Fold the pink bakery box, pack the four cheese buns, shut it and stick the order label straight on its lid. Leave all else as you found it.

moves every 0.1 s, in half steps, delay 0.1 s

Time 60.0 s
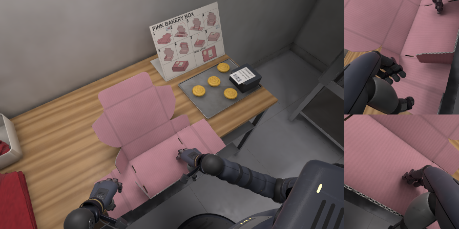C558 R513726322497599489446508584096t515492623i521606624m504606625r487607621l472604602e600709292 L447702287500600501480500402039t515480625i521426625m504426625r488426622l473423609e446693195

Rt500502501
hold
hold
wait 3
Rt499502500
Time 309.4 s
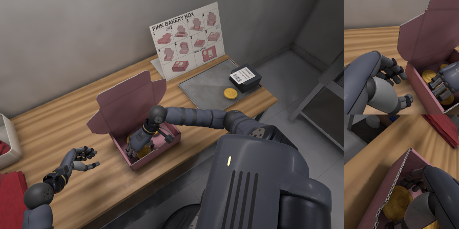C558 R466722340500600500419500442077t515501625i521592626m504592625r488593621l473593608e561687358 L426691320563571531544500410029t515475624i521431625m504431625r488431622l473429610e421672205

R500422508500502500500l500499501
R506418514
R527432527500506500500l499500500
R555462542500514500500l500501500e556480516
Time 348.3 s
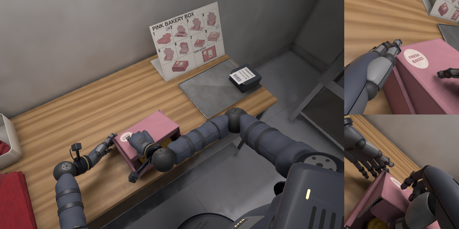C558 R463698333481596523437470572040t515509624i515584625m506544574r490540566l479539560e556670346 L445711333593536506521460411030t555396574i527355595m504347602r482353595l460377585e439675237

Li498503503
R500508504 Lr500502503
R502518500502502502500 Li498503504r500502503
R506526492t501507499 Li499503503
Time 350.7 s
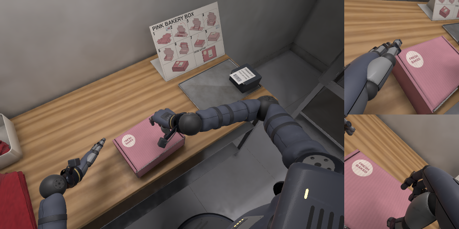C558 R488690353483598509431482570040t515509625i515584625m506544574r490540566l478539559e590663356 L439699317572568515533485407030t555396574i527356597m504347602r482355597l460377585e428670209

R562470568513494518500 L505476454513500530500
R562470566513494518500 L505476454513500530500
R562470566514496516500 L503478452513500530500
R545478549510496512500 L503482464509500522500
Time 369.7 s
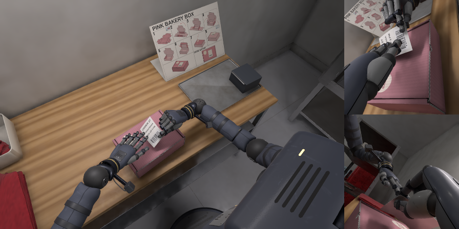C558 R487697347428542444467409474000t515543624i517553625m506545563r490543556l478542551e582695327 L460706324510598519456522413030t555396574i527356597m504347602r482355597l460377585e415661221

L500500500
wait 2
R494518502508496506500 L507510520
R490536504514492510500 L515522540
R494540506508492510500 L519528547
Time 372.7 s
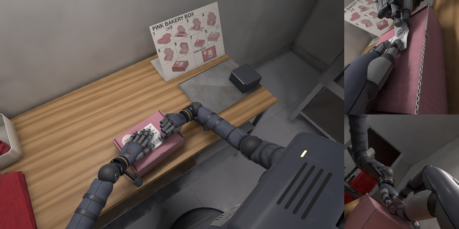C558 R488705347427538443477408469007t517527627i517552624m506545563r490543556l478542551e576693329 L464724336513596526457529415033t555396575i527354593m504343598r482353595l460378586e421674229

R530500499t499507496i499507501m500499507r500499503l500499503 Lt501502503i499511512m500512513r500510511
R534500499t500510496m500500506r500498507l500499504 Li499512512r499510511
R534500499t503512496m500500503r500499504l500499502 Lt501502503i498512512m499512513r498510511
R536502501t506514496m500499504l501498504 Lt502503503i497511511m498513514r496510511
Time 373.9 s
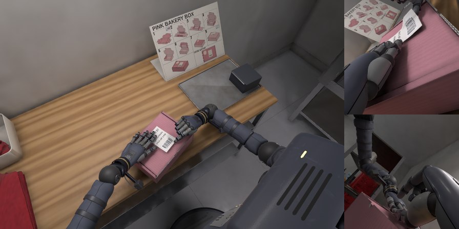C558 R505703343427537443478408469000t520541622i516561625m507543574r490540566l479539560e595698325 L465724335512595528453531417030t556396575i527356597m508345600r483355598l460378586e421674229

Rt494491503 Lm490517515
Rt491488504 Lr496509508
R492506506 Lm491517515
R490508508t497496501 Li498511510r497509508
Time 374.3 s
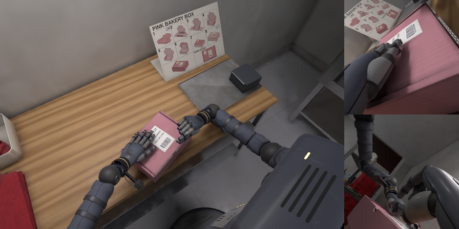C558 R506703343427538443477408469000t518537623i516561625m507543574r490540566l479539560e595698324 L465724335513595529454531417030t556396574i524357597m505346601r480356598l460378586e421674229

R490508508t499498501 Li499511510r498508508
L482540493i500511510
R494504506
R496504506 L484540494i500510510m491517516r499508507
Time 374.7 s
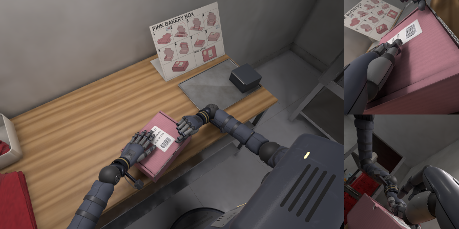C558 R505704344427538443477408469005t515533624i516561625m507543574r490540566l479539560e594697325 L465724335512595529454531417030t556396574i525357597m505346601r480356598l460378586e421674229

Li501510510
R498500504t500496500i499504500 L484536496m491518516r499507507
R506480506t500487500i499512500 L486524498m491517516r500508508
R520460513t500479500i499520500 L488510502i501510510
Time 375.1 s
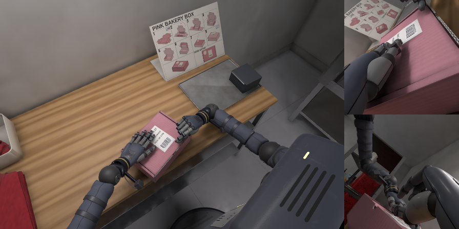C558 R506704344427538443477408469005t515532625i516562625m507543574r490540566l479539560e594697325 L465724335512595528454531417030t556396574i525357597m505346601r481356598l460378586e421674229

R539452527t500474500i500525500 L490500506m491517515r500507507
R557448538t500476500i500524500 L492490506i501508507
R567446546 L494478504i501505504m493516512
R571448548 L504468496i501502502r501503503
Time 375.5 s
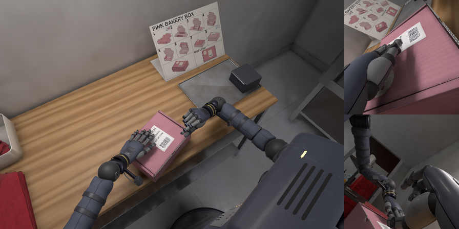C558 R516693350427538443476408469050t515503625i515592626m507543574r490540566l479539560e604694329 L465720336511597523454526415022t556396574i526365605m500353609r481363605l460378586e420673231

R571450548e531476521 L533474475492494502500i500495495m496510507r501494494
R571452548e525474521 L563486456494494502500i500492492m498504502r501492492
R573452550e523470525 L578494448498496502500i500492492m506487490
R569458550 L573502454500496500500i500495495m508484487
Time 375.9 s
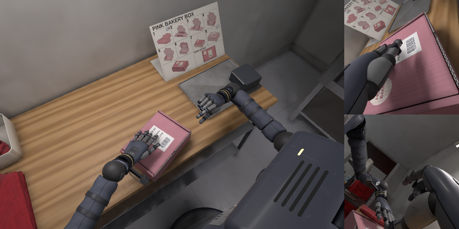C558 R531682361427538443476408469057t515498625i515595626m507543574r490540566l479539560e611688333 L474715329509598520457522412019t556396574i527360600m495365617r482357600l460378586e422675228

R541476533 L545524471m508485488
R512492510 L516542490m504493492r500499499
R498500500 L500540498498500500500m502497496
L496530496
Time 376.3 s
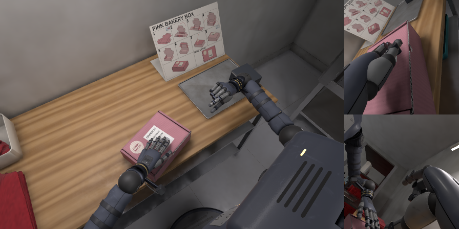C558 R539677366427538443477408469057t515498625i515595626m507543574r490540566l479539560e612685336 L482721324509598520458522412029t556396574i527357597m504347603r482355598l460378586e425679226

L496524494
L496526492m500501502
L496530492m500501502r500502503
L494532492m500503504r501504504
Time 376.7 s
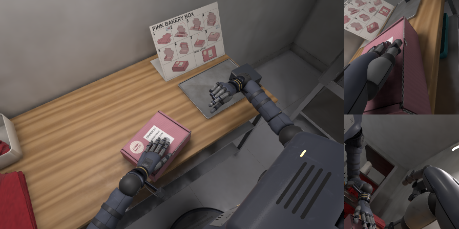C558 R539677366427538443477408469057t515498625i515595626m507543574r490540566l479539560e612685336 L482724324510597522459524412034t556396574i527354593m504342596r482352593l460378586e425680224

L496528492m500505506r501504506
L494524496r501507508l500501501
L486522506m501507509r501506507
L477522517i500506507m501508510r501507508
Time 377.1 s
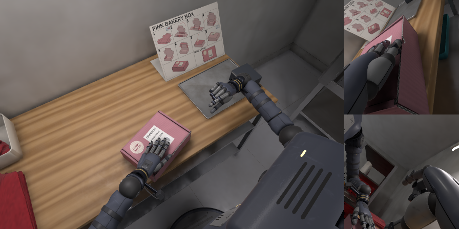C558 R539677366427538443477408469057t515498625i515595626m507543574r490540566l479539560e612685336 L482725324511596524459526413035t556396574i527352591m504341594r482350591l460376584e426680223

L471524525i499506507m499508510r500507508
L471524529i498506508m498508510r498508509l500501501
L469524529m497509511
L469524527i497507508m496510511r497508508l500499500
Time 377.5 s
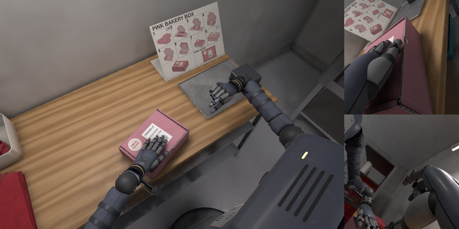C558 R539677366427538443477408469057t515498625i515595626m507543574r490540566l479539560e612685336 L478724329511596526457528414032t556396574i529354594m507343597r485353595l460378585e424678227

L477514519m496511512r496507506
L488504512i496507507m496511513r496508507
L494496508m496510511r496505503
L496486508i497503503m496509509r496503501
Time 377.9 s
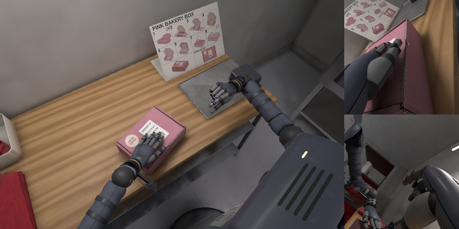C558 R539677366427538443477408469057t515498625i515595626m507543574r490540566l479539560e612685336 L475723333511596525457527414029t556396574i528358599m506347602r484357600l460377585e424678229

L496464506i498502502m496508507r496501499
L496440500i500498498m496505504r499498496
L493428478496494500500i502496496m499498498r502498498
L489430456498490500500i502495495m502493493r503498499
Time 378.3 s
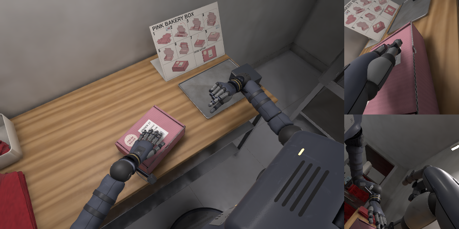C558 R538677366427538443476408469057t515498625i515595626m507543574r490540566l479539560e612685336 L475715333509597520458522412023t556396574i525361602m502356611r480359600l460377585e422675232

L486436440498488500500m503492492
L484438436498488500500r501499500
L484440434498486500500r500498498
L488446438500488500500
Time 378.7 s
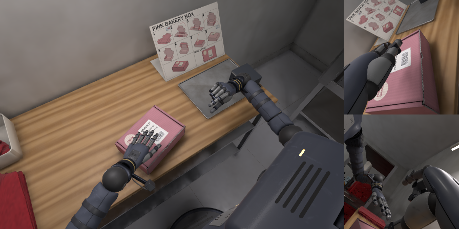C558 R538677366427538443476408469057t515498625i515595626m507543574r490540566l479539560e612685336 L471699320507598520467522408029t556396574i526357597m504347603r483357599l460377585e416664219

L493466462500494500500
hold
hold
L500502502
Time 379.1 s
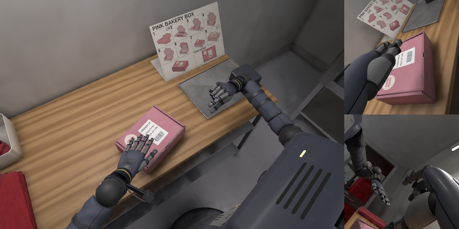C558 R538677366427538443477408469057t515498625i515595626m507543574r490540566l479539560e612685336 L470693313506598521471522407030t556396574i526357597m504347602r482355597l460377585e414659215

hold
hold
R502498498
R504498496 L500500500
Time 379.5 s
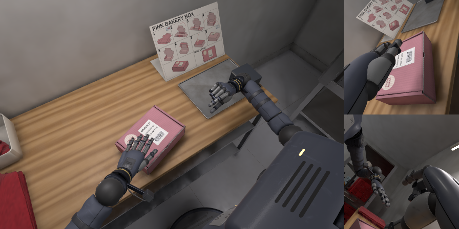C558 R538677366427538443476408469057t515498625i515595626m507543574r490540566l479539560e612685336 L470693313507598521471522407030t556396574i526357597m504347602r482355597l460377585e414659215

R504496496
R504496496
hold
hold
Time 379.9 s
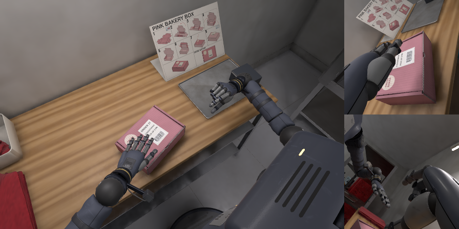C558 R539676365427538443476408469057t515498625i515595626m507543574r490540566l479539560e613685335 L470693313507598520471522407030t556396574i526357597m504347602r482355597l460377585e414659215

L498504504
L487522532500504500500e501512522
L476542561500510500500
L470552575500512500500
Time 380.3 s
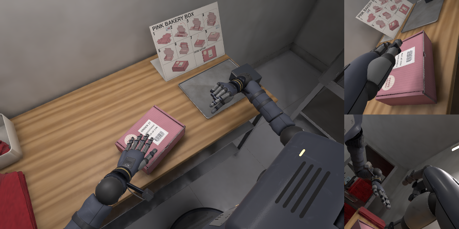C558 R539676365427538443476408469057t515498625i515595626m507543574r490540566l479539560e613685335 L468696318507598520469521407030t556396574i526357597m504347602r482355597l460377585e415661219

L470554577500512500500
L470554575500512500500
L472554571500512500500
L482554556502508500500
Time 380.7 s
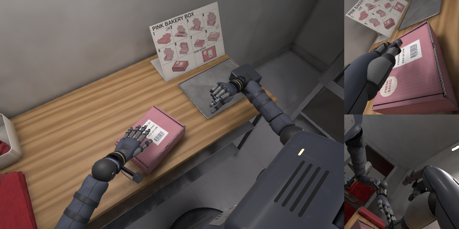C558 R539676365427538443476408469057t515498625i515595626m507543574r490540566l479539560e613685335 L462708334509598519460521411030t556396574i526357597m504347602r482355597l460377585e418668232

L493556538502504502500
L499554520
L504548508
L500540500
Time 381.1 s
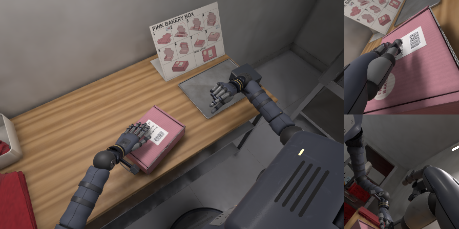C558 R539676365427538443476408469057t515498625i515595626m507543574r490540566l479539560e613685335 L460719342509598519457521412030t556396574i526357597m504347602r482355597l460377585e421673236

L498534494
L496538490
L496540490
L496536490i500504505m500504506r500502503
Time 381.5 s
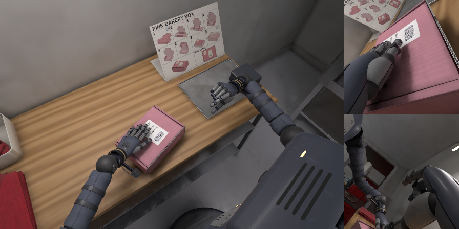C558 R539676365427538443477408469057t515498625i515595626m507543574r490540566l479539560e613685335 L460724342510597523458525413034t556396574i526353593m504342595r482352593l460377585e422675235

L496528492m500506508l500502502
L498512496i501506507m500508510r500504506
L500496500i501507508m500511513r500505507l500502502
L502486502i501506508r500508510
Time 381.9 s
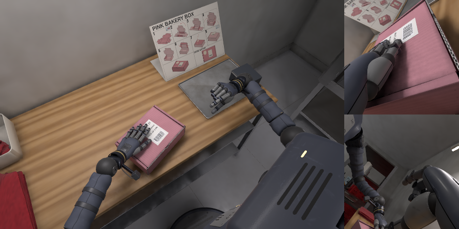C558 R539676365427538443477408469057t515498625i515595626m507543574r490540566l479539560e613685335 L460724342510597524458526413034t556396574i527353592m504341595r482351593l460377585e422675235

L502474502i501505506m500509510r500508508
L502452500i500505506m500508509r500506506
L500428494i500501501m501507508
L499420468498496500500i499498498m500499499r500497497
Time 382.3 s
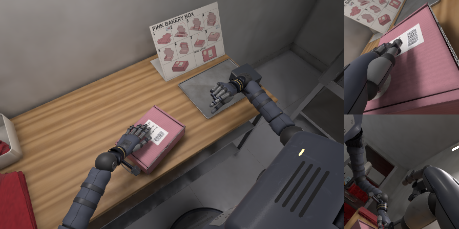C558 R539677365427538443476408469057t515498625i515595626m507543574r490540566l479539560e613685335 L460716342509598520457522412026t556396574i527360600m504351606r482360602l460378586e420671236

L500428440498492500500m500495495r500496496
L500432424498492500500i500498498r500496496
L498434420500492500500i500499499
L498436422500490500500
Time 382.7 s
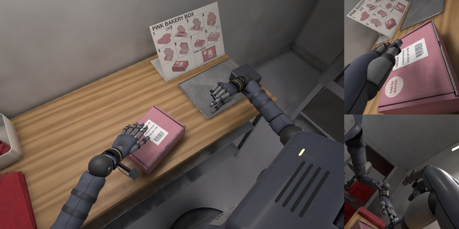C558 R539676365427538443477408469057t515498625i515595626m507543574r490540566l479539560e613685335 L460702331508598520461521410029t556396574i527357598m504348603r482356598l460378586e416665227

L500440428498492498500
L501462456498496498500
hold
hold
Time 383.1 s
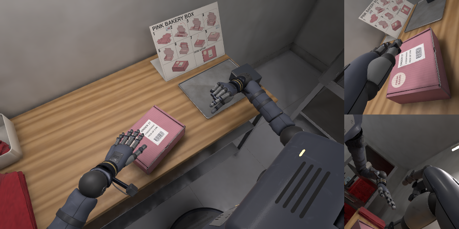C558 R539676365427538443477408469057t515498625i515595626m507543574r490540566l479539560e613685335 L460690317507598520467522408029t556396574i527357597m504347603r482355598l460378586e413653214

hold
L500500500
hold
hold
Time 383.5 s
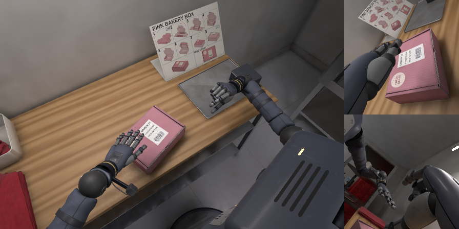C558 R539677365427538443476408469057t515498625i515595626m507543574r490540566l479539560e613685335 L460690317508598520467521408029t556396574i527357597m504347603r482355598l460378586e413653214

hold
hold
hold
hold
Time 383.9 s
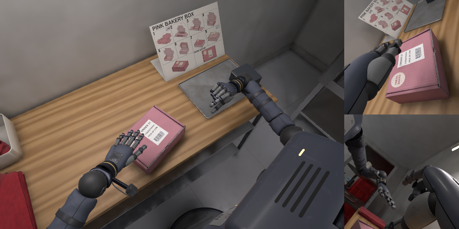C558 R539676365427538443476408469057t515498625i515595626m507543574r490540566l479539560e613685335 L460690317508598520467521408029t556396574i527357597m504347603r482355598l460378586e413653214

hold
hold
hold
hold
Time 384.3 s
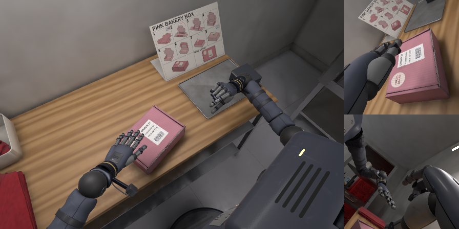C558 R539676365427538443476408469057t515498625i515595626m507543574r490540566l479539560e613685335 L460690317508598520467521408029t556396574i527357597m504347603r482355598l460378586e413653214

hold
hold
hold
hold
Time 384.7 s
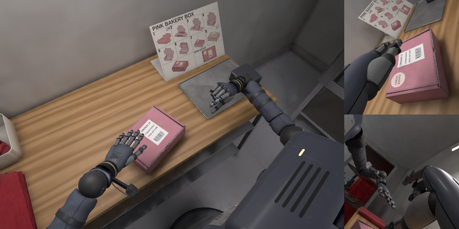C558 R539676365427538443476408469057t515498625i515595626m507543574r490540566l479539560e613685335 L460690317508598520467521408029t556396574i527357597m504347603r482355598l460378586e413653214

done
